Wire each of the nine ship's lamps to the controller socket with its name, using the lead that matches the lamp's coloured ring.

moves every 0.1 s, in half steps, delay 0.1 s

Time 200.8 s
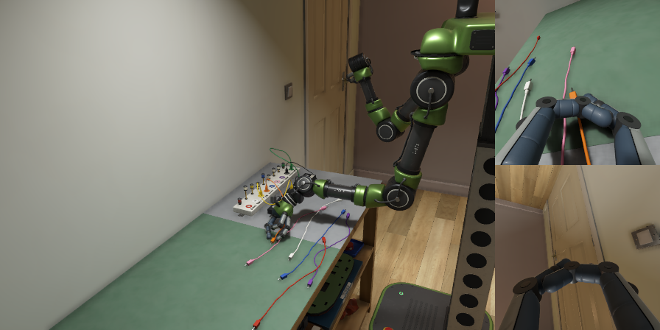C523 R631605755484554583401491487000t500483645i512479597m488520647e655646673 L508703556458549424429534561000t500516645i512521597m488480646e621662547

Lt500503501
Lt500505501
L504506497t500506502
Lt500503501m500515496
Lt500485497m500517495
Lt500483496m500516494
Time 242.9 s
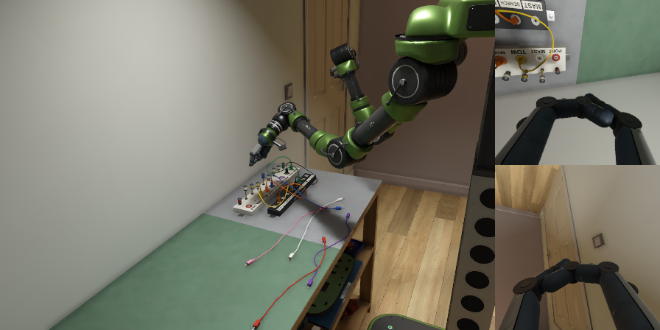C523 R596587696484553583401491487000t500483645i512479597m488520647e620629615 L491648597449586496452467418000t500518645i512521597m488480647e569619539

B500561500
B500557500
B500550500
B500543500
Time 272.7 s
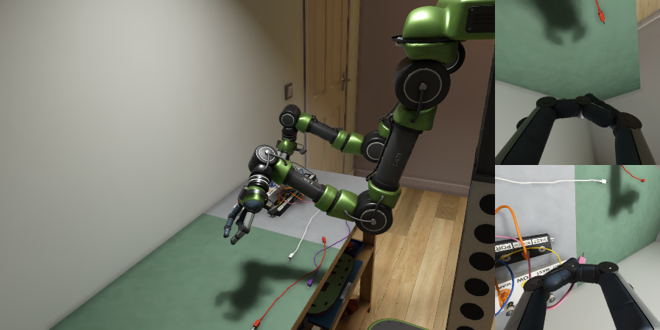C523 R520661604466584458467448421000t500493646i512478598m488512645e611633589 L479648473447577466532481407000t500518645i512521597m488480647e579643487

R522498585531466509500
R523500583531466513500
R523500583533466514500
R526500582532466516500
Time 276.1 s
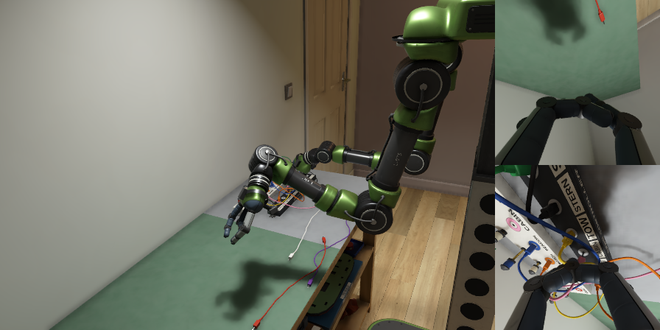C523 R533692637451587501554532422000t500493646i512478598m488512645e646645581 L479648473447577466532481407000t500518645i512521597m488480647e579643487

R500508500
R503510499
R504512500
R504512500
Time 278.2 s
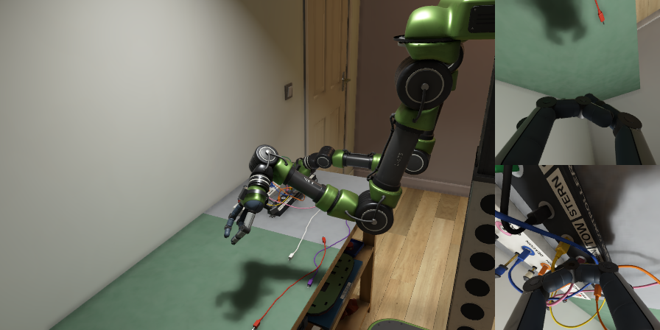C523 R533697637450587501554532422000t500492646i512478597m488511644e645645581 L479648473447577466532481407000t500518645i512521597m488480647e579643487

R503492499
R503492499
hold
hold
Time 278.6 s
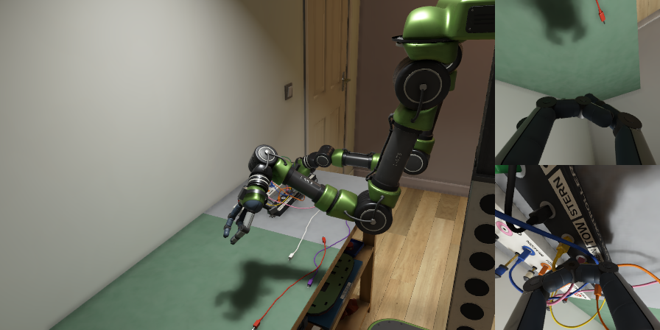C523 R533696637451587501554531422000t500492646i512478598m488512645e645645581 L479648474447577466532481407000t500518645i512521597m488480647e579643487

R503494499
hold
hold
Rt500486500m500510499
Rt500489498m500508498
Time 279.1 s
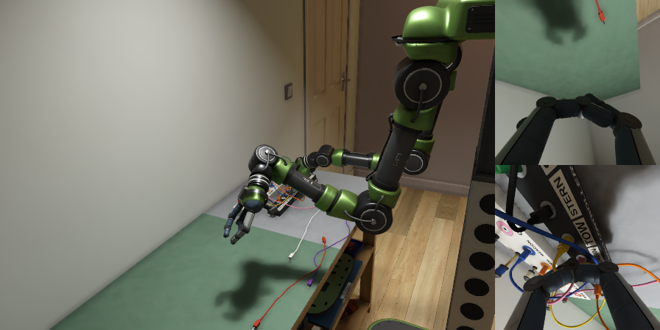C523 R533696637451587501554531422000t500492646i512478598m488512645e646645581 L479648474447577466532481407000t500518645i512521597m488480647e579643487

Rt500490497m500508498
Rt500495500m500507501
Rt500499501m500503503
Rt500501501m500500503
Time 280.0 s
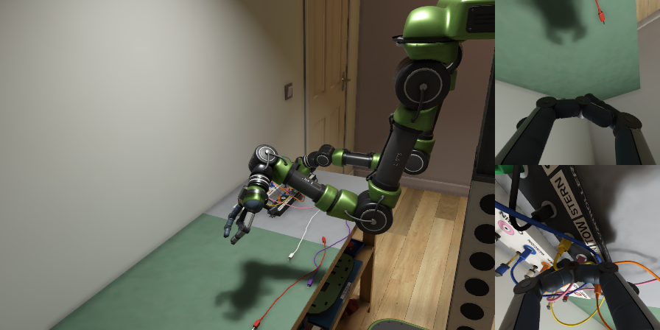C523 R533696637451587501554532422000t500482646i512478597m488519646e646645581 L479648473447577466532481407000t500518645i512521597m488480647e579643487

hold
R513488500
R526472502
R538450504501500498500
R540432504502502492500
R536420504503502481500
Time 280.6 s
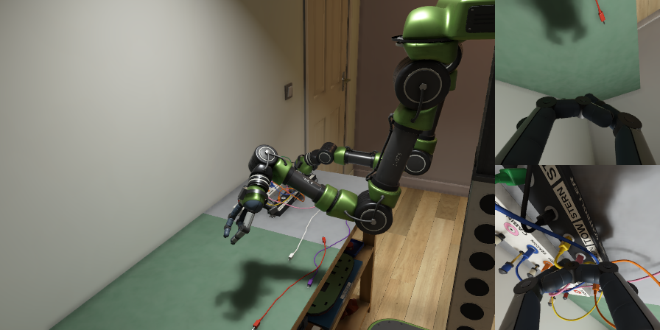C523 R537691637451587502554532422000t500482646i512478597m488519647e649645579 L479648474447577466532481407000t500518645i512521597m488480647e579643487

R528416503502504470500
R520414501503506463500
R517414497503506459500
R517414488504508457500
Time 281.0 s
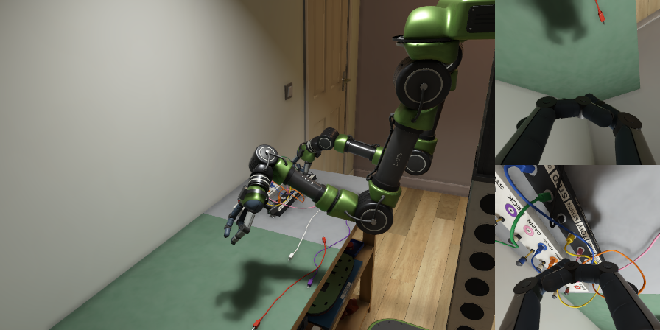C523 R542678638466594504557524421000t500482646i512478597m488519647e644644582 L479648473447577466532481407000t500518645i512521597m488480647e579643487

R520418474503508454500
R523434453504508453500
R529456434504508451500
R533478420503508450500
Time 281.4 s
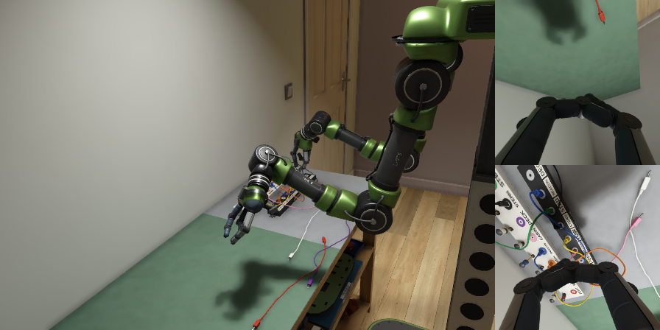C523 R545666633491599507558511419000t500482646i512478597m488519647e634642584 L479648474447577466532481407000t500518645i512521597m488480647e579643487

R533496416503508450500
R529524425503508450500
R525550436504506453500
R519570449504506453500
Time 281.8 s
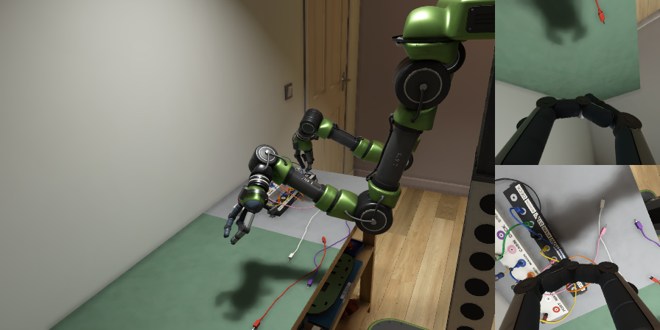C523 R551666620519598509555497417000t500482646i512478597m488519647e628641581 L479648473447577466532481407000t500518645i512521597m488480647e579643487

R517580457504508453500
R516582463504508453500
R515580470504508453500
R513574478504508453500
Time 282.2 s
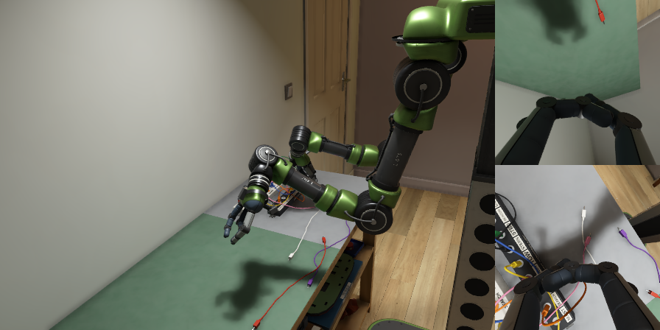C523 R554679613545589509549484414000t500482646i512478597m488519647e621638580 L479648473447577466532481407000t500518645i512521597m488480647e579643487

R514566485504508453500
R514554494503506454500
R514546498502506456500
R511534501502506461500
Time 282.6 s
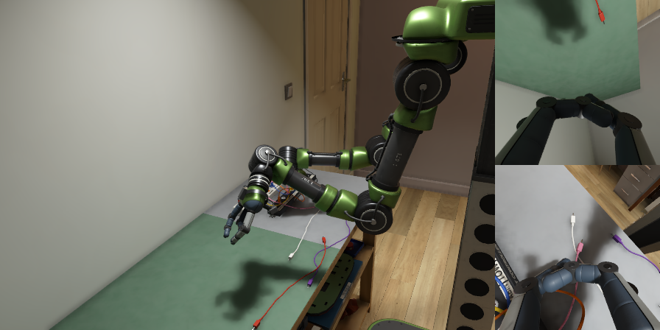C523 R556690611570571508538473412000t500482646i512478597m488519647e609632581 L479648473447577466532481407000t500518645i512521597m488480647e579643487

R509526500504506466500
R506514501503504477500
R506508501
hold
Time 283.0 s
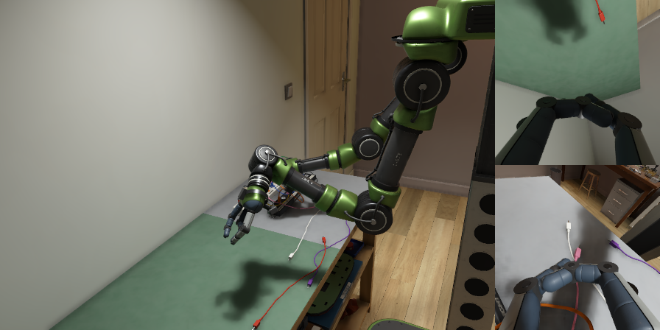C523 R557693611581558507531468410000t500482646i512478597m488519647e599625582 L479648473447577466532481407000t500518645i512521597m488480647e579643486

hold
R504498500
hold
hold
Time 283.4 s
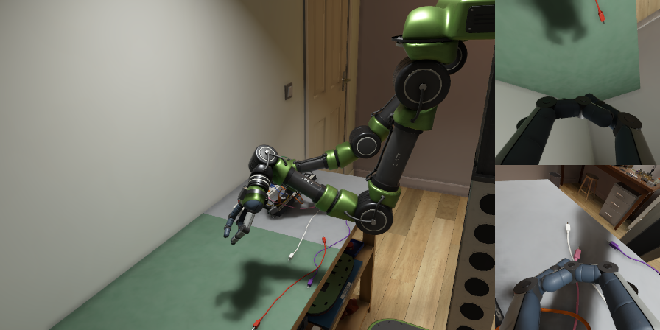C523 R558694611581558507531468410000t500482646i512478597m488519647e599625582 L479648473447577466532481407000t500518645i512521597m488480647e579643486

hold
R529510501
R553522502
R565536504
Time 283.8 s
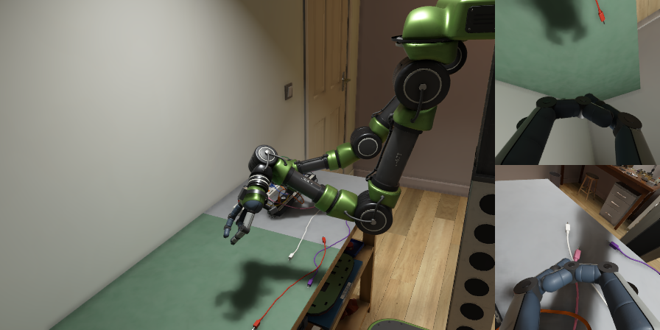C523 R561695611581558507531468410000t500482646i512478597m488519647e602628581 L478648473447577466532481407000t500518645i512521597m488480647e579643486

R556540504
R537538503
R521534502
R509528500
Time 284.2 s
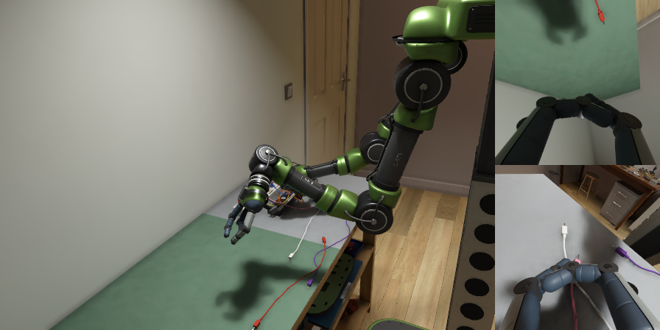C523 R568701612581558507531468410000t500482646i512478597m488519647e608632581 L479648473447577466532481407000t500518645i512521597m488480647e579643487

R504524500
hold
Rt500499500
Rt500497500
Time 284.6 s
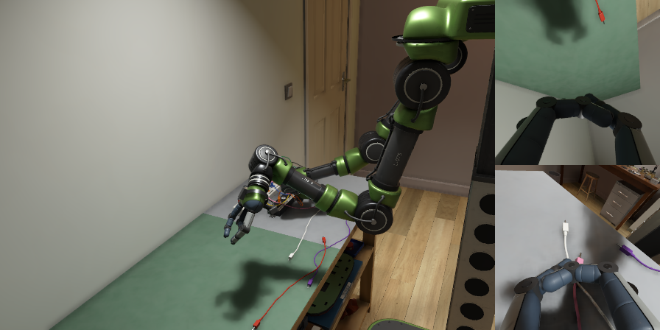C523 R568703612581558508531469410000t500484645i512478597m488519647e607631581 L479648473447577466532481407000t500518645i512521597m488480647e579643487

Rt500495501
Rt500493502
Rt500492503
Rt500496502m500484495
Rt500515498m500483494
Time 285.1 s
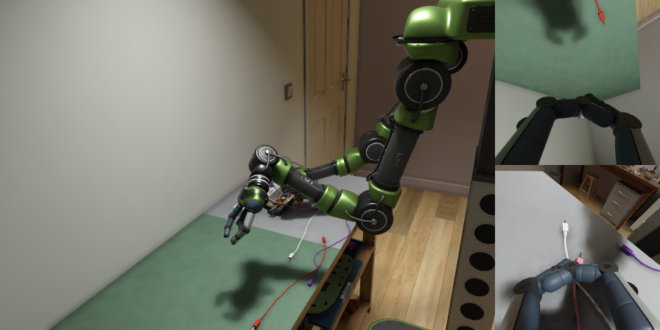C523 R568703612581558508530469410000t500484645i512478597m488516646e607631581 L479648473447577466532481407000t500518645i512521597m488480647e579643487

Rm500483494
Rm500485494
Rt500511497m500484493
Rt500512497
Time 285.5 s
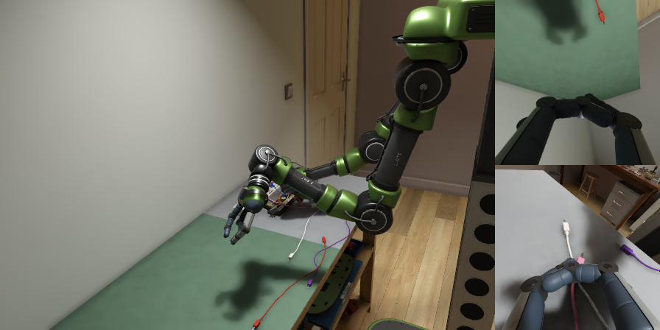C523 R568704612581558507531469410000t500490646i512478597m488510644e607631581 L479648473447577466532481407000t500518645i512521597m488480647e579643487

Rt500513497
Rm500483492
hold
hold
R506496496m500483492
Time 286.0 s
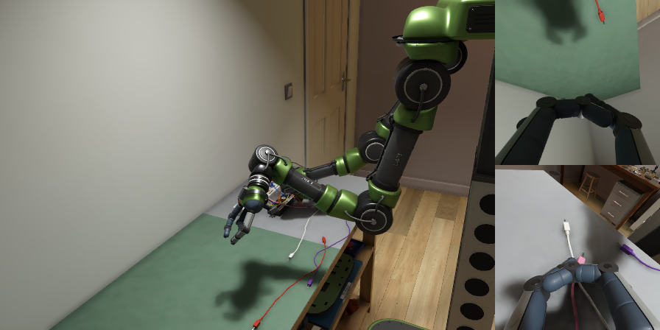C523 R568703612581558508531469410000t500491647i512478598m488511644e606631581 L479648473447577466532481407000t500518645i512521597m488480647e579643487

R506484496
R507466499
R504452500
R504460500
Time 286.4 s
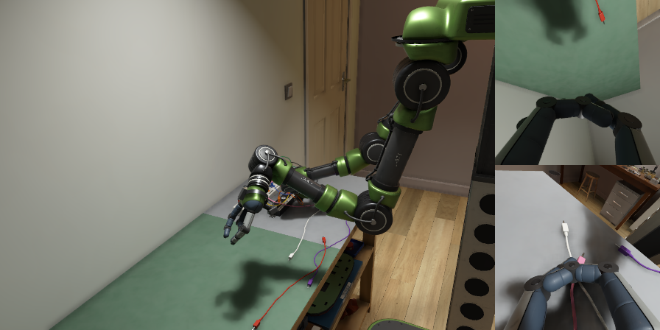C523 R568701612581558507531468410000t500491648i512478598m488511645e610633581 L479648473447577466532481407000t500518645i512521597m488480647e579643486

hold
R502490501
R502496501
hold
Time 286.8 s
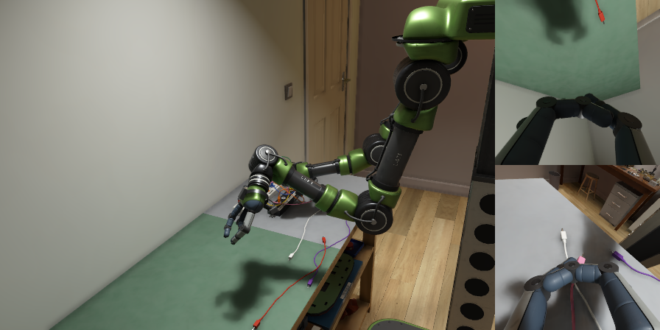C523 R568697612581558507531468410000t500491648i512479598m488511645e611633581 L479648473447577466532481407000t500518645i512521597m488480647e579643486

hold
R502480501
R501458503499500502500
R495432511499498511500
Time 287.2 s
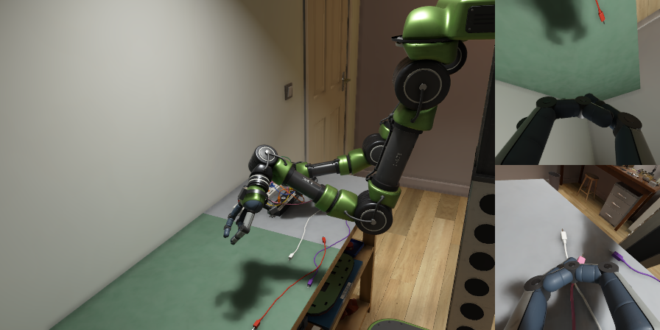C523 R568695612581558507531468410000t500491648i512479598m488511645e612634581 L479648473447577466532481407000t500518645i512521597m488480647e579643487

R487416521500498522500
R477402538501498534500
R468396551501498543500
R461394561499498547500
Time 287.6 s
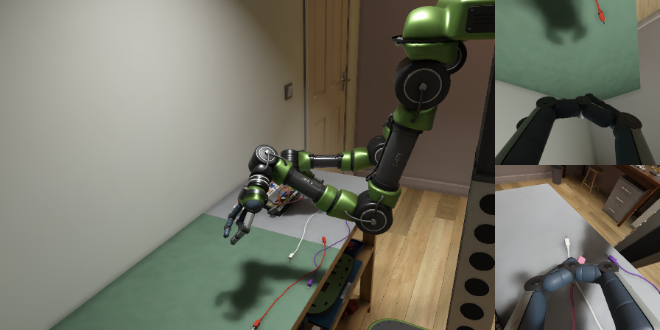C523 R565682616572569508536473411000t500491648i512479598m488511645e617637582 L479648473447577466532481407000t500518645i512521597m488480647e579643487

R459396564501498547500
R455400572501498547500
R451412576501496547500
R442438585500496549500
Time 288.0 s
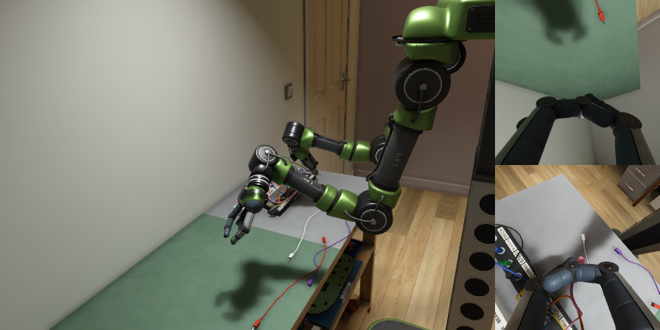C523 R557666626551586508543483411000t500491648i512479598m488511645e617636586 L479648473447577466532481407000t500518645i512521597m488480647e579643487

R436466593500496549500
R431486602500498549500
R430494604502498550500
R429498606502498550500
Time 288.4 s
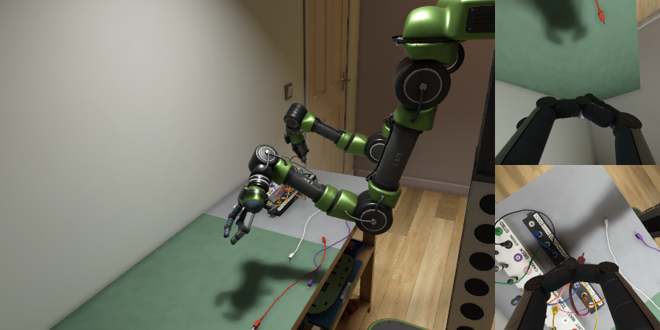C523 R544660644522597509547497412000t500491648i512479598m488511645e615634592 L479648473447577466532481407000t500518645i512521597m488480647e579643487

R428500603501498552500
R429510601501498552500
R434524597501498552500
R443548583500498549500
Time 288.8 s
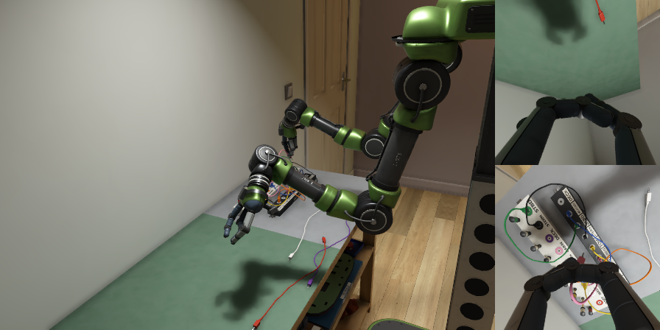C523 R533661659498600509547509412000t500491648i512479598m488511645e615632599 L479648473447577466532481407000t500518645i512521597m488480647e579643486

R455574567500496549500
R473596545501496547500
R488606523501498547500
R500604509501498547500
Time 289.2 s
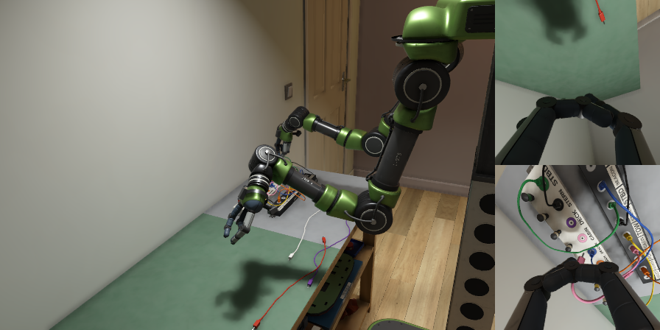C523 R524674671468594509544523413000t500491648i512479598m488511645e620635600 L479648474447577466532481407000t500518645i512521597m488480647e579643486

R505594498499498547500
R508578497500498536500
R506562496
R504540497
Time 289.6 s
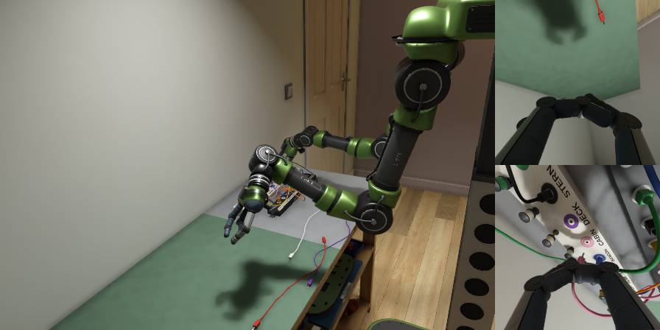C523 R524687671450586508540531414000t500491648i512479598m488511645e628638598 L479648473447577466532481407000t500518645i512521597m488480647e579643486

hold
hold
hold
hold
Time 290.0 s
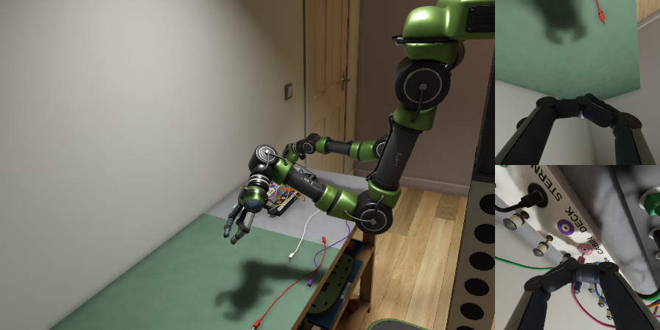C523 R524691670448585509539532414000t500491648i512479598m488511645e628638597 L479648474447577466532481407000t500518645i512521597m488480647e579643487

hold
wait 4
R503504499505500498500
R501508498510500498500
R497510496510500498500
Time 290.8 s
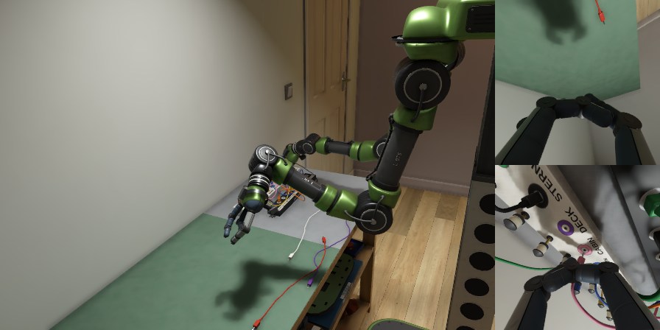C523 R524691670449585510539534414000t500491648i512479598m488511645e628638597 L479648474447577466532481407000t500518645i512521597m488480647e579643487

R496508496
R496508496
R495508497
R496508498
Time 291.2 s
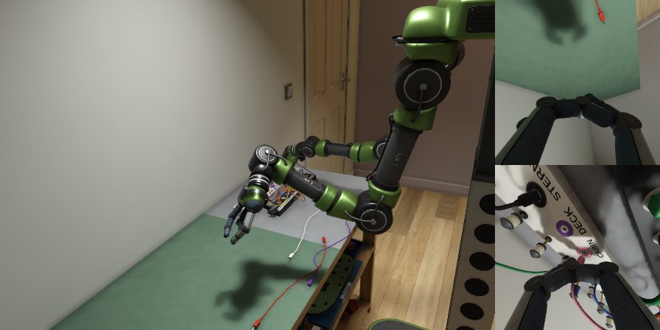C523 R523693670449585513539536415000t500491648i512479598m488511645e627638597 L479648474447577466532481407000t500518645i512521597m488480647e579643487

R498508499
R503510499
R503514499
hold
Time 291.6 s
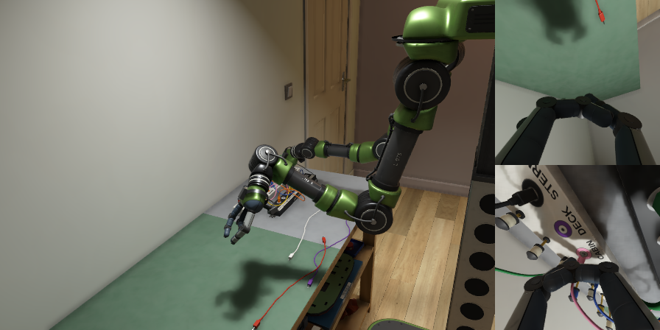C523 R523695670449585513539536415000t500491648i512479598m488511644e627638597 L479648473447577466532481407000t500518645i512521597m488480647e579643487

hold
hold
hold
R504510500
R504514500
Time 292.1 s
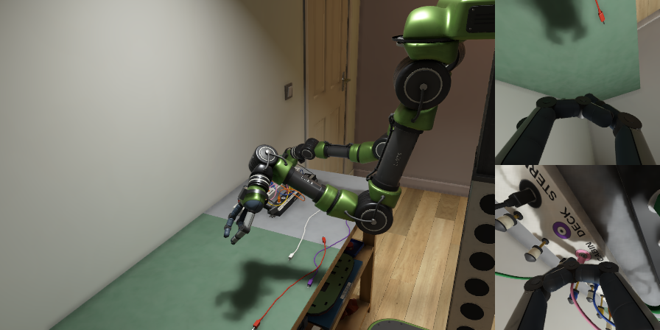C523 R523695670449585513539536415000t500491648i512479598m488511644e627638597 L479648473447577466532481407000t500518645i512521597m488480647e579643487

R504520500
R503522499
R503526499
R502522501
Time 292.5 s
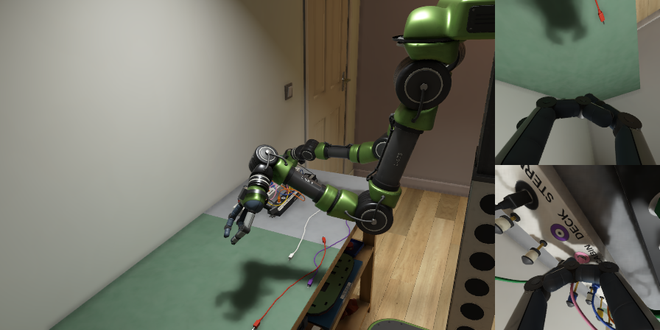C523 R523697670449585513539536415000t500491648i512479598m488510644e626638597 L479648473447577466532481407000t500518645i512521597m488480647e579643487

hold
Rt500513495
hold
hold
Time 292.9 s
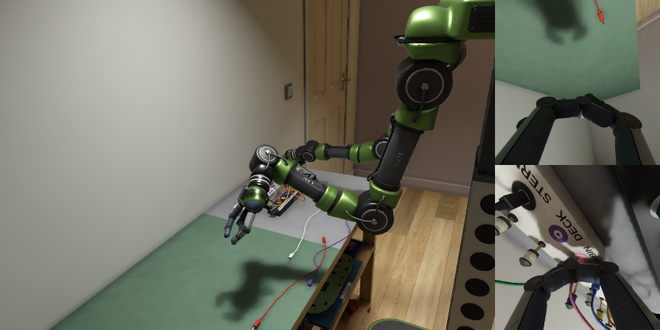C523 R523697670448585513539537416000t500490648i512479598m488510643e626637598 L479648473447577466532481407000t500518645i512521597m488480647e579643487

R504508502
R504500502
R504494502
R503490499
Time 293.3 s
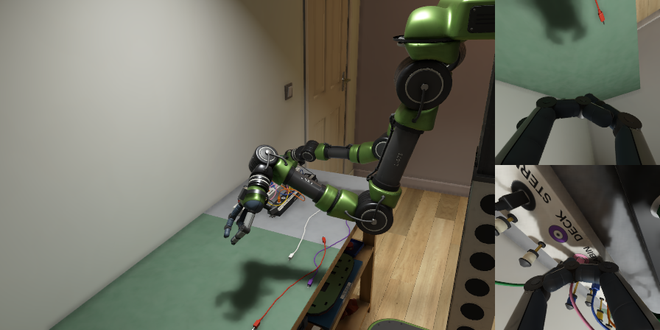C523 R523697670449585513539536415000t500491648i512479598m488510644e626638598 L479648473447577466532481407000t500518645i512521597m488480647e579643487

R503490499
hold
hold
hold
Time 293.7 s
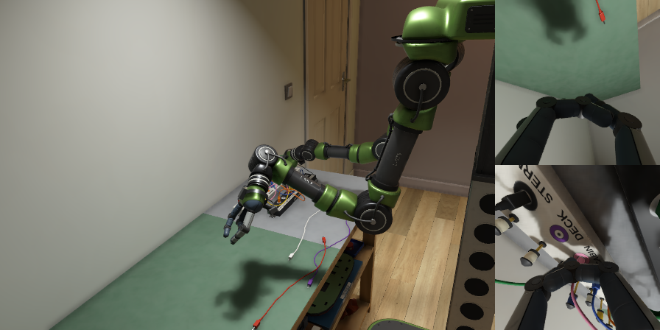C523 R523697670449585513539536415000t500491648i512479598m488511644e627638597 L479648474447577466532481407000t500518645i512521597m488480647e579643487

Rt500486500m500509499
Rt500489498m500508498
Rt500491497m500508498
Rt500495499m500509501
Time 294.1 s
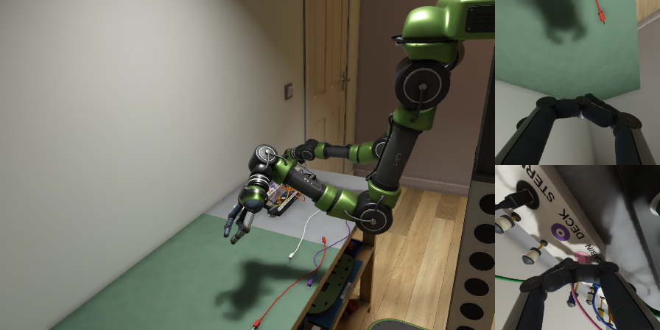C523 R523696670449585513539536416000t500482647i512478597m488516643e627638597 L479648474447577466532481407000t500518645i512521597m488480647e579643486

Rt500499500m500504503
Rt500502500m500501503
Rm500498502
hold
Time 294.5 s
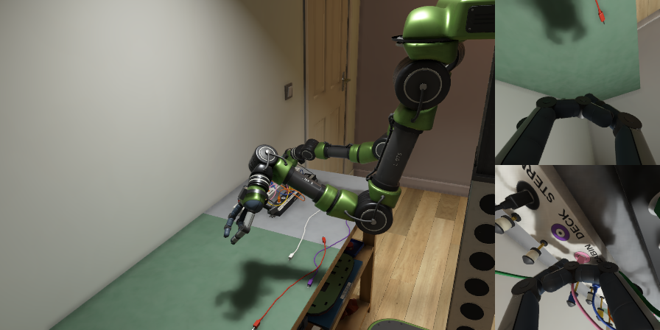C523 R523696670449585513539536415002t500481646i512478597m488521645e627638597 L479648474447577466532481407000t500518645i512521597m488480647e579643487

hold
Rm500499501
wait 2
R514486498
R526472497
R539448497500500496500
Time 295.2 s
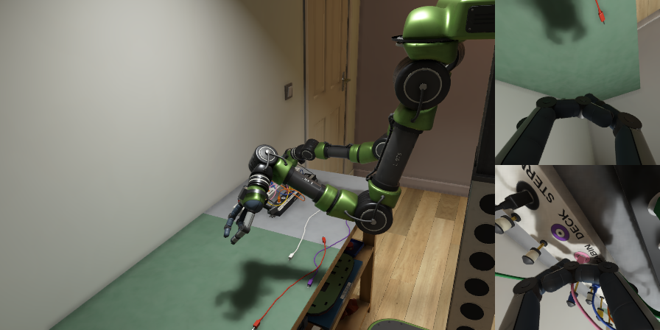C523 R524695670449585513539536415000t500482646i512478597m488520647e628639596 L479648474447577466532481407000t500518645i512521597m488480647e579643487

R544426497500500491500
R538406499504498479500
R533394496504498469500
R527388491504498460500
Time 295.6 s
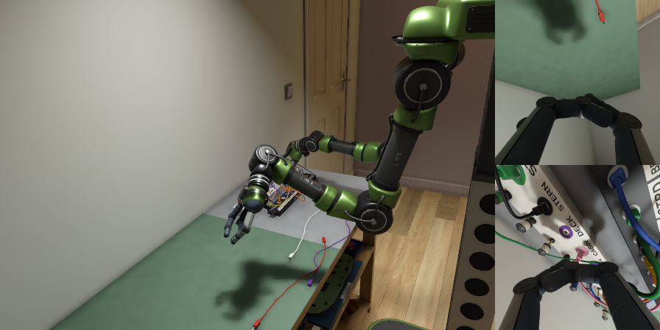C523 R531684670455588513542534416000t500482646i512478597m488519647e631640594 L479648473447577466532481407000t500518645i512521597m488480647e579643486

R530390479504498455500
R538408456504498453500
R552432432504496451500
R562460412505496449500
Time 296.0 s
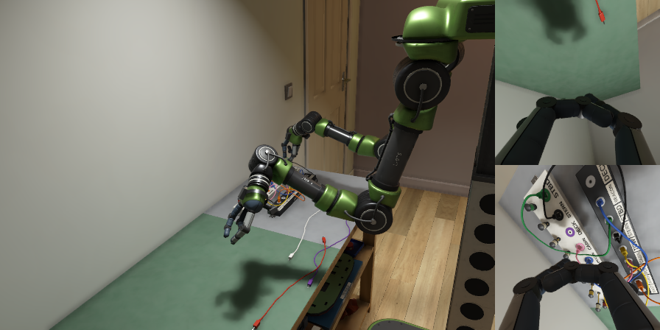C523 R536667666478596516550525417000t500482646i512478597m488519647e627639595 L479648474447577466532481407000t500518645i512521597m488480647e579643487

R570480401505496449500
R572492397505498449500
R571498394505498449500
R570502396505498449500
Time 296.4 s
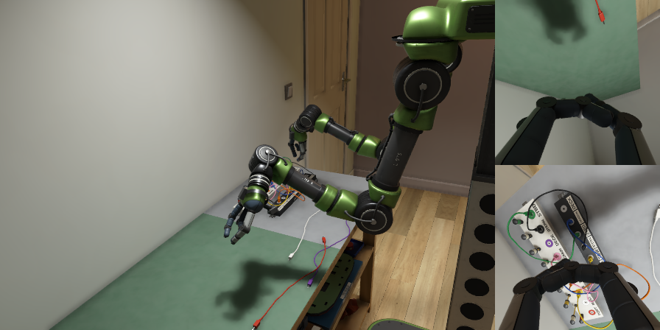C523 R548663650505598519557513419000t500482646i512478597m488519647e628640588 L479648473447577466532481407000t500518645i512521597m488480647e579643487

R570506396505498449500
R566524403505498449500
R563548411505498449500
R555572420505498449500
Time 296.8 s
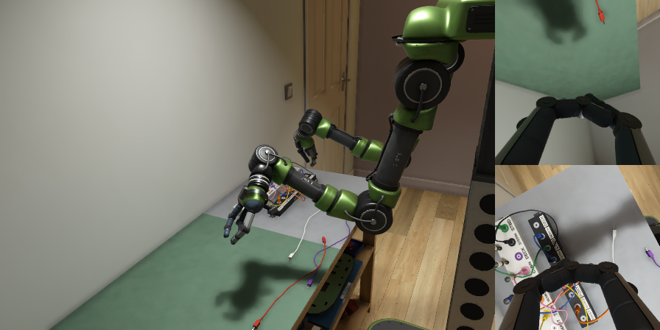C523 R560667632535591522560497420000t500482646i512478597m488519647e631642582 L479648473447577466532481407000t500518645i512521597m488480647e579643487

R550588427505498449500
R546596436505496449500
R542596443505496449500
R538590461504496451500
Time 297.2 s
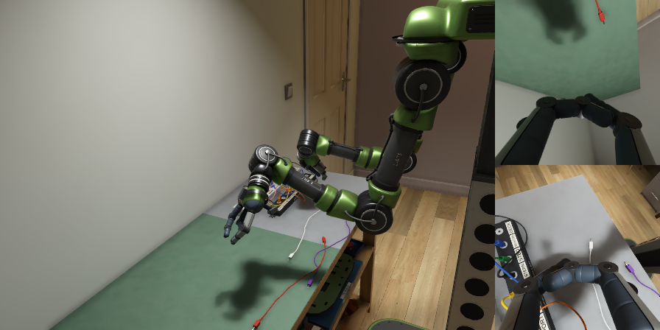C523 R568679622557578526559484421000t500482646i512478597m488519647e631642579 L479648473447577466532481407000t500518645i512521597m488480647e579643487

R531580478506498452500
R524568492506498452500
R518554500504498455500
R513534502503498468500
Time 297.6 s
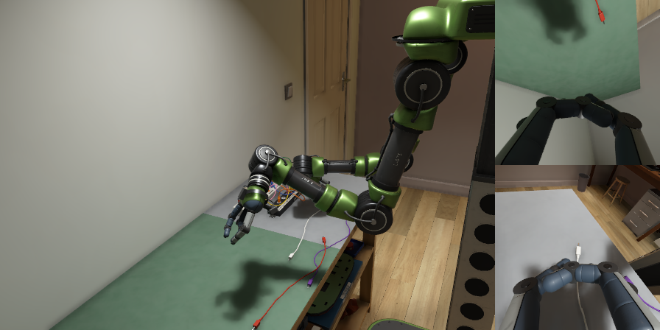C523 R573692618576558529553470421000t500482646i512478597m488519647e623639579 L479648473447577466532481407000t500518645i512521597m488480647e579643487

hold
hold
hold
hold
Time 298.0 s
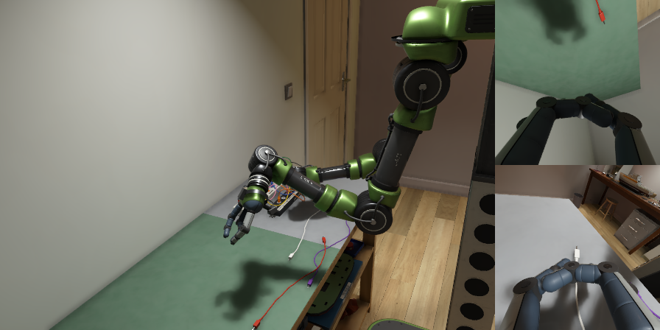C523 R574695618582549530550465421000t500482646i512478597m488519647e620638579 L479648473447577466532481407000t500518645i512521597m488480647e579643487

hold
R529510510500494500500
R552520517500486500500
R566530520500480500500
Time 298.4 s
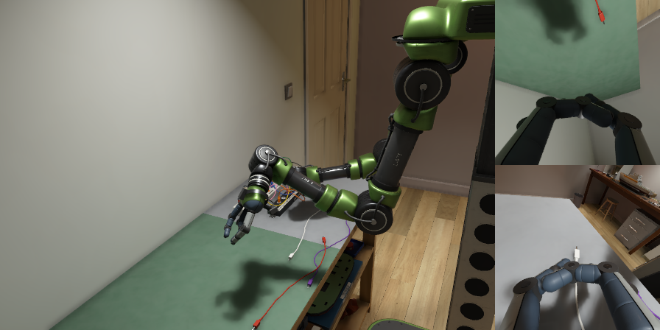C523 R576696619581550531552465422000t500482646i512478597m488519647e624640578 L479648473447577466532481407000t500518645i512521597m488480647e579643487

R556532517500478500500
R539532511500478500500
R522530504500480500500
R511528501500486500500
